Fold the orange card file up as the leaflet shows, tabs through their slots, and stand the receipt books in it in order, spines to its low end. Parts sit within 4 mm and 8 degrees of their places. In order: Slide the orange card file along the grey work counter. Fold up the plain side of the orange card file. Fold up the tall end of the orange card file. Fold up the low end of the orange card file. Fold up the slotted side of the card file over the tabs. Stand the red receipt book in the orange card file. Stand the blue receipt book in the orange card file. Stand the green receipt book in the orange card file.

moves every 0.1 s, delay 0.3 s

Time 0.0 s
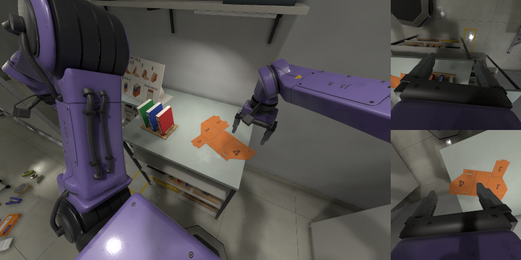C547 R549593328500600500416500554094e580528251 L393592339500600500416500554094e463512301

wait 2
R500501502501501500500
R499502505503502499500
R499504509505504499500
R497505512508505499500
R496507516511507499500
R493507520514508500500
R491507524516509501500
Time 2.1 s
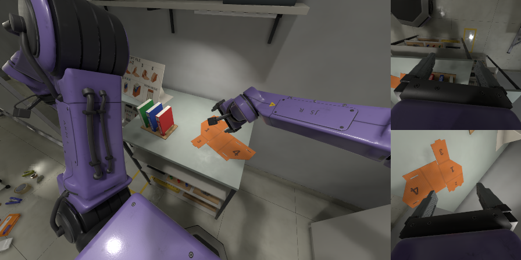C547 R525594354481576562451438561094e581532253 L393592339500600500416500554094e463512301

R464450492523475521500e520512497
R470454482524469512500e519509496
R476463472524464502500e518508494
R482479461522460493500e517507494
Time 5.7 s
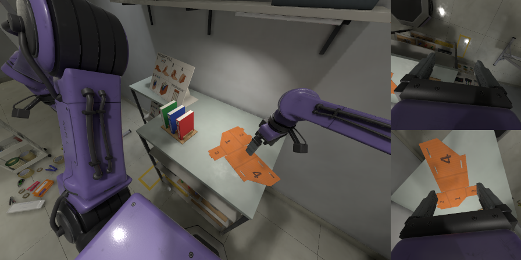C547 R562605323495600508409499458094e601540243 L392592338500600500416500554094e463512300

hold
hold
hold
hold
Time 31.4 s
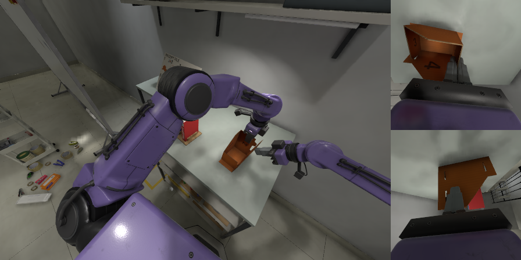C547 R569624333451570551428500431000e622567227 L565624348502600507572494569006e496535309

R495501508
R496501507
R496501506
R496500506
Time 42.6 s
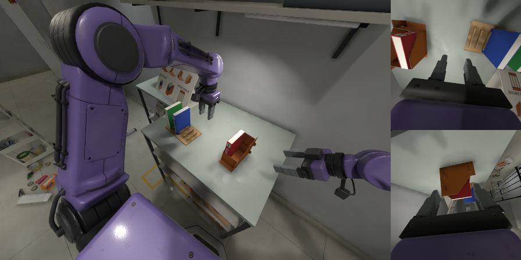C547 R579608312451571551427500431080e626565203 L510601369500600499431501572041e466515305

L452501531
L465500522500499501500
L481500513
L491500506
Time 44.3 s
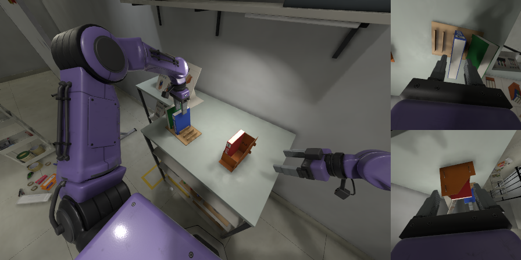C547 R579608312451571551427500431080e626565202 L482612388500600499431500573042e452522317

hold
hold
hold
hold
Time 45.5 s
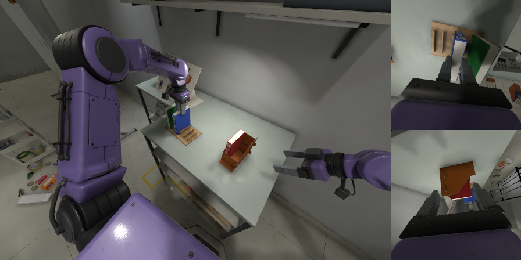C547 R579608312451571551427500431080e626565202 L482612388500600499431500573023e453523318

L517445487
L533449476
L550458465
L558466459
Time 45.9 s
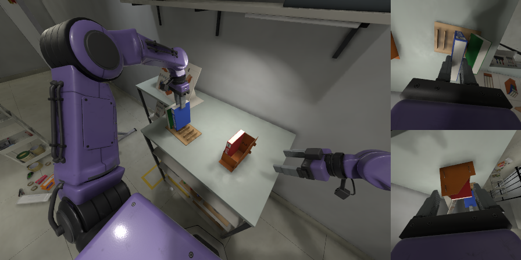C547 R579608312451571551427500431080e626565202 L482600388500600499431500573023e452520315

L562470456
L562472455
L562472455
L563473455500500499500
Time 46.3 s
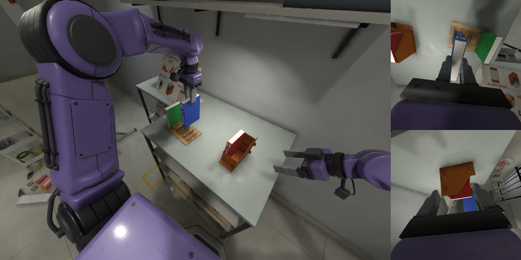C547 R579608312451571551427500431080e626565203 L498586377500600500431500573023e457514306

L563473455
L564475454
L564481453
L564488454
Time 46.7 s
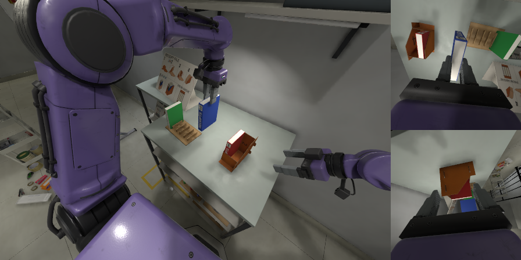C547 R579608312451571551427500431080e626565202 L518577362500600500431500573023e465511298

L561495457
L555499461e525510497
L542504469e517509502
L529507478e510508506
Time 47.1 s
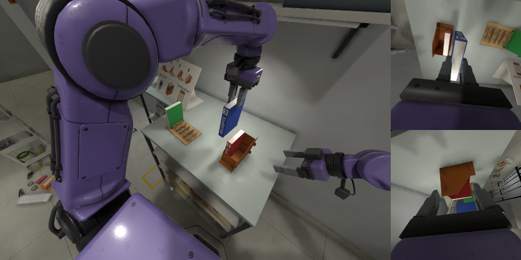C547 R579608312451571551427500431080e626565203 L539571347500600500431500573023e475511291

L515506489e505505505
hold
hold
L500499499
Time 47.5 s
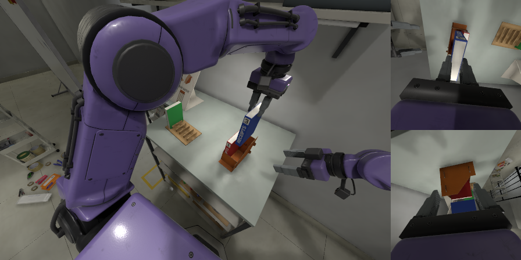C547 R579608312451571551427500431080e626564203 L553572336500600500431500573023e482514290

hold
hold
hold
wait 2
L499500500
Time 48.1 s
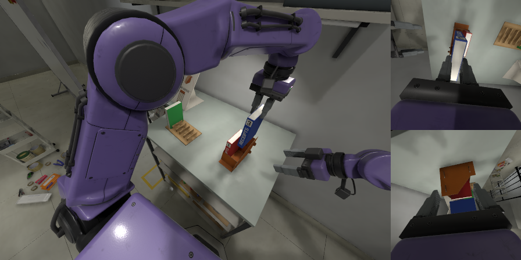C547 R579608312451571551427500431080e626565202 L554573336501600500431501573023e483515291

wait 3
L500507500
L500516500
L500528500500500501500
L500536500
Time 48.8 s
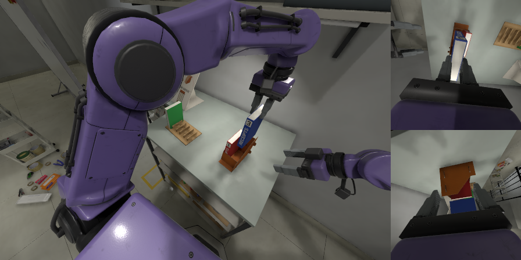C547 R579608312451571551427500431080e626565202 L554573336501600500431501573023e483515291

L502543499e504505509
L504547498e504507513
L504549497
L503549498
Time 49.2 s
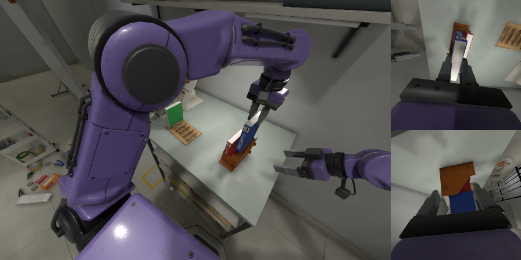C547 R579608312451571551427500431080e626565202 L554582336500600500431500573023e484515291

L501548498
L500544499
L500536499
L500526499
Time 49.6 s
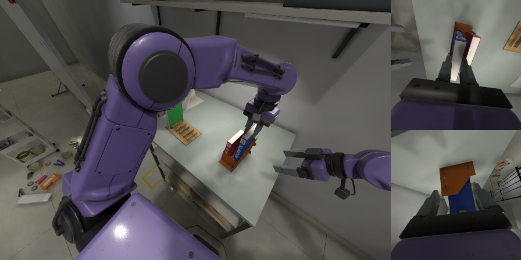C547 R579608312451571551427500431080e626565202 L555599335500600500431500573023e486518295

L500516499
L500508500
L499505500
L500504500500500500512
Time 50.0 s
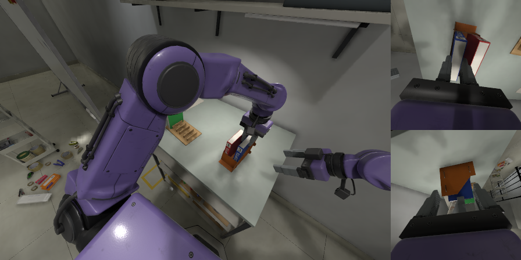C547 R579608312451571551427500431080e626565202 L555611335500600500431500573023e489521297

hold
hold
hold
hold
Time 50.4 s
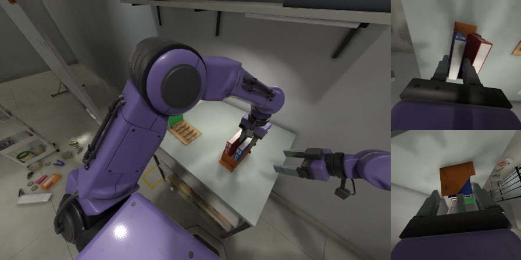C547 R579608312451571551427500431080e626565203 L555613335500600500431500573035e490522297

hold
L499490500
L498479501
L491465507
L479461515
L461469528
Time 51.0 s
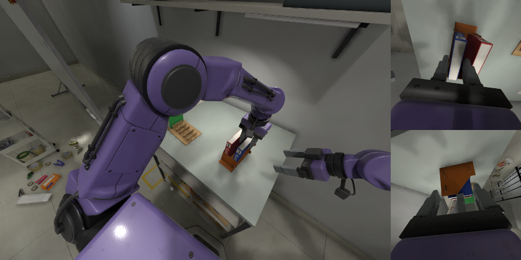C547 R579608312451571551427500431080e626565202 L555612335500600500431500573035e490522297

L445484540500500500503
L435496548
L432500551
L432500551
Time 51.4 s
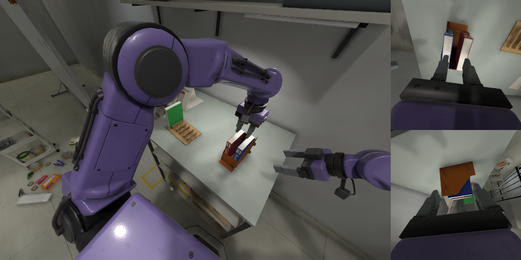C547 R579608312451571551427500431080e626565203 L548601341500600500431500573035e483518297

L431500550500500500503
L431501550
L431501551
L431501551
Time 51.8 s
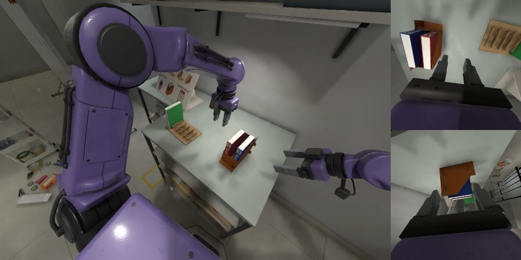C547 R579608312451571551427500431080e626565202 L526601358501600500431500573041e470515303

L432501551500500501503
L431501551e468516522
L432500551e470519523
L435500548e473521522
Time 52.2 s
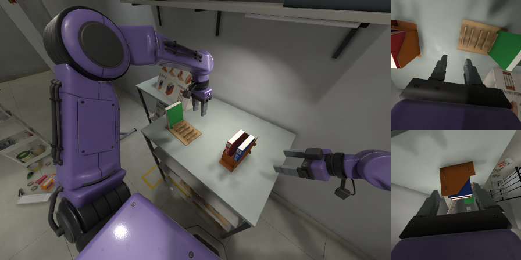C547 R579608312451571551427500431080e626565202 L503601375501600500431501573044e458517310

L441501544
L453501535
L466500525
L482499514
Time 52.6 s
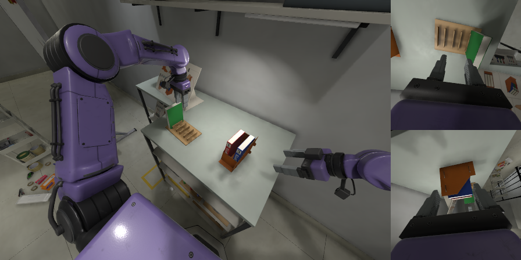C547 R579608312451571551427500431080e626565202 L481601392501600499431501573044e448523318

L492499506
hold
hold
hold
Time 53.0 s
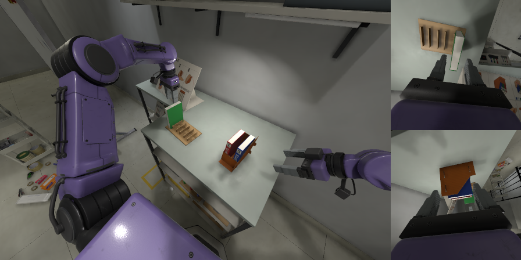C547 R579608312451571551427500431080e626565202 L470601400501600499431501573044e444528322

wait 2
L501505500
L501512500
L501521500
L501526500500500500497
L501524500
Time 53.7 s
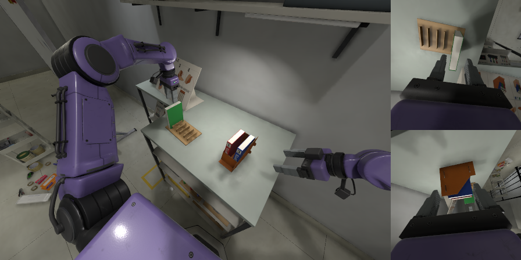C547 R579608312451571551427500431080e626565203 L470601400500600500431500573044e444528323

L500520500
L500512500
L500506500500500499460
hold
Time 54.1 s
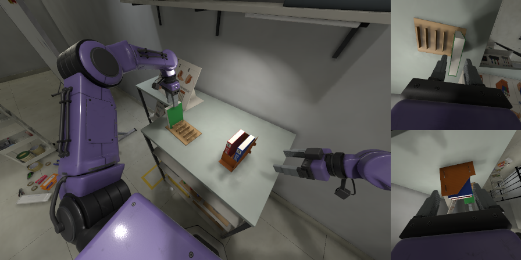C547 R579608312451571551427500431080e626565202 L470609400500600500431500573041e444530324

hold
L501500500500500500500
hold
hold
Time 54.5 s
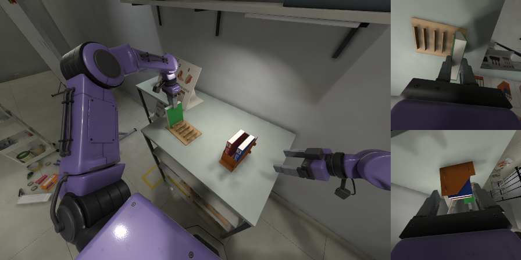C547 R579608312451571551427500431080e626565203 L470612400500600500431500573023e444531325

L500500500
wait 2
L500490500
L500478500
L501459500
L503446498501504500500
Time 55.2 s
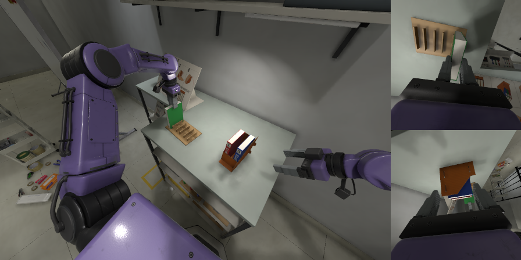C547 R579608312451571551427500431080e626565203 L470612400500600500431500573023e444531325

L513447490501516500500
L523456482501530500500
L533470475500542500500
L537478473500548500500e493492491
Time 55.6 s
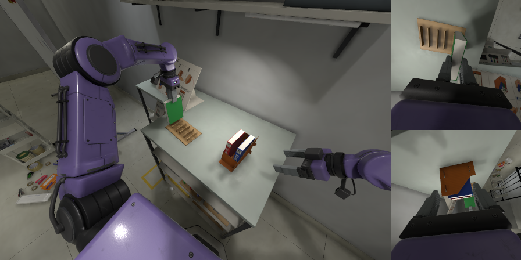C547 R579608312451571551427500431080e626565202 L471599400500600500433500574023e444528322

L538482472500550500500
L538483472500550499500
L537484471499549499500
L538484471499549499500
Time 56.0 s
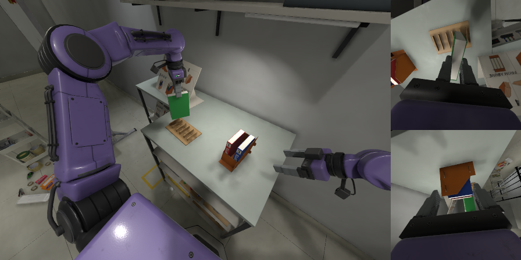C547 R579608312451571551427500431080e626565202 L481589392500600500474500596023e443524318

L538484471500549500500
L539484471500549500500
L538483471500550500500
L538484471500550500500
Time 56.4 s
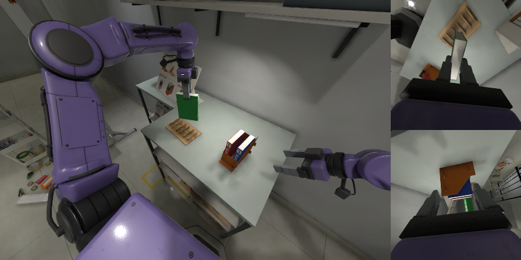C547 R579608312451571551427500431080e626565202 L493583383500600500530500595023e442522317

L538484472500550499500
L538484472500549499500
L538483472500549499500e511504506
L539484471500549499500
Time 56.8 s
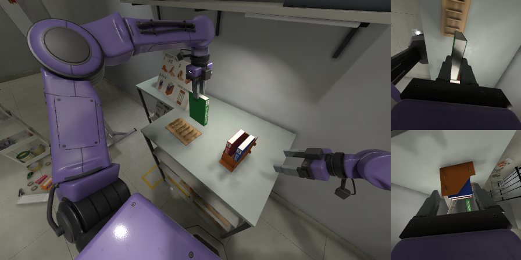C547 R579608312451571551427500431080e626565202 L506578373500600500578500563023e444522316

L541485470500549499500
L544488467500549500500
L549492463500549500500
L554495459500549500500
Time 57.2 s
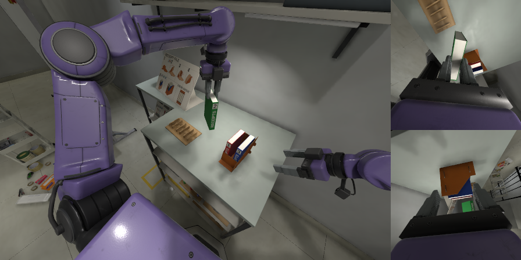C547 R579608312451571551427500431080e626565202 L519573363500600500599500510023e448523318

L555498458500547499500
L552500460500542499500
L542504468500530499500
L530507477500517500500
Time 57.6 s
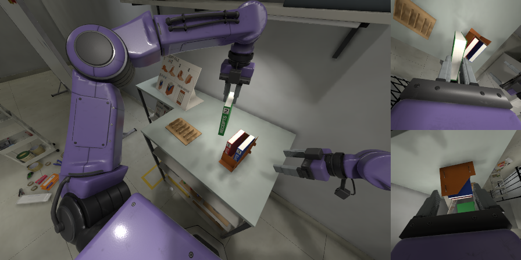C547 R579608312451571551427500431080e626565202 L535571351500600500589500455023e457524319

L517506487
hold
hold
hold
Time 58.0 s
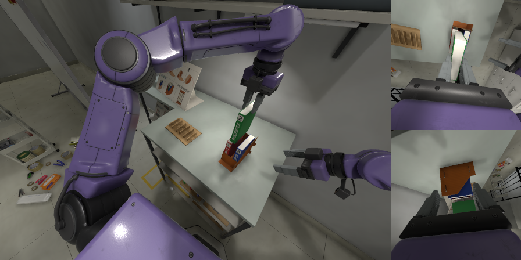C547 R579608312451571551427500431080e626565203 L549572341500600500569500428023e467526318

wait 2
L496501504495500495500
L492503508491500491500
L489506511489500489500
L489507511491500490500
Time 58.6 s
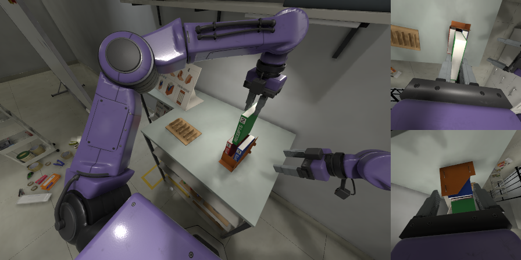C547 R579608312451571551427500431080e626565202 L550573340500600500569500427023e469526318

L492507508494500494500
L496505504e491508508
L501504498502500503500
L505504493506500506500
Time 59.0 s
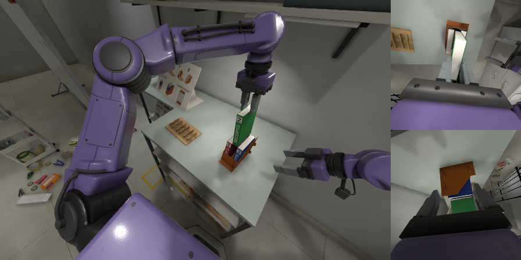C547 R579608312451571551427500431080e626565202 L547575342510599490568486428023e462529322

L510508489510500509500
L513516487511500510500
L511529490508500508500
L508541495
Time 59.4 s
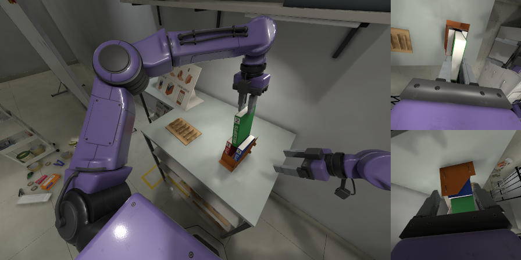C547 R579608312451571551427500431080e626565202 L547576343510599490568485428023e462530324

L504550500
L501553501500500500500
L500552500
L500548498e501518512
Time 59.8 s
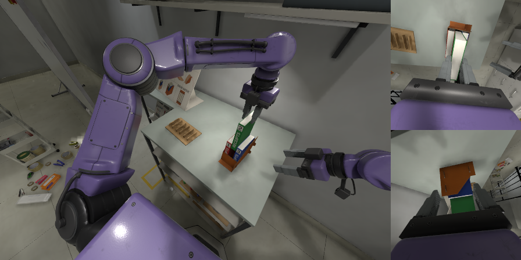C547 R579608312451571551427500431080e626565203 L551584340501600500569499427023e468530322

L500539499
L499529500
L499518500
L499510500
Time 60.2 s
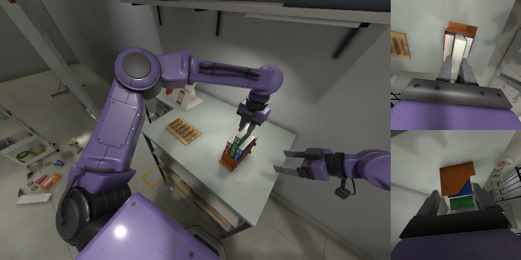C547 R579608312451571551427500431080e626565202 L551602340501600500569499427023e469535325

hold
hold
hold
L500500500500500500510
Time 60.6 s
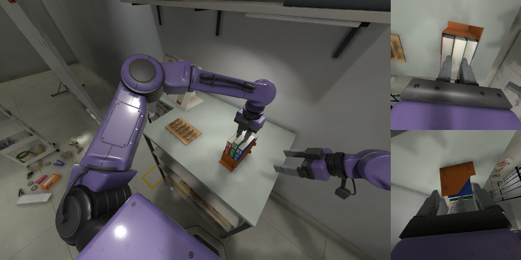C547 R579608312451571551427500431080e626564202 L551610340501600500569499427023e469538327

L500499500500500500507
hold
hold
L500499500500500500507
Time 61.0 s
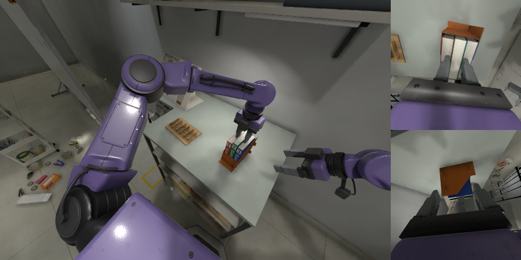C547 R579608312451571551427500431080e626565202 L551611340501600500569499427033e469538327

L500491500
L499481500500500500522
L499467500
L497458501500500500515
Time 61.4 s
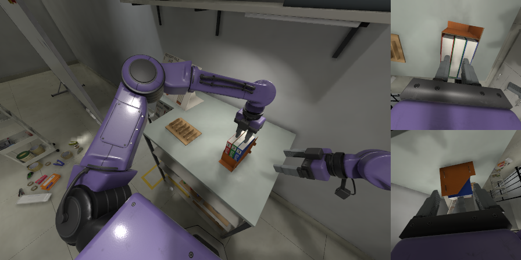C547 R579608312451571551427500431080e626565203 L551610340501600500569499427037e470538327

L486455509
L473458518500500500509
L460467527
L454476530500500500504
